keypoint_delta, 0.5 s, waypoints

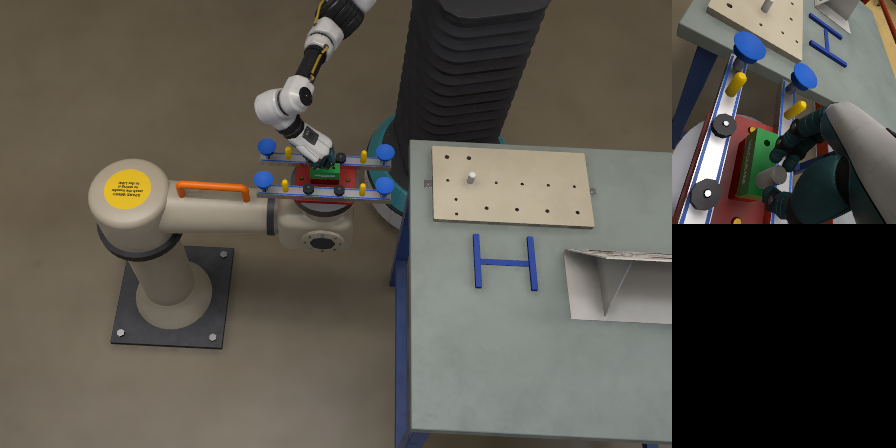R -13 1559 1020, -1 100 1, 94 1 -33, 21, tips 16 27 124, 24 64 125, 7 63 125, -10 43 56, -22 41 51. Base. Camera 2524, 2 88 47, 100 -2 0

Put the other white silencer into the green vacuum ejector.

R569480501493499500506500500t499498500i500505500m500506500r500498508l501498507 B500500500
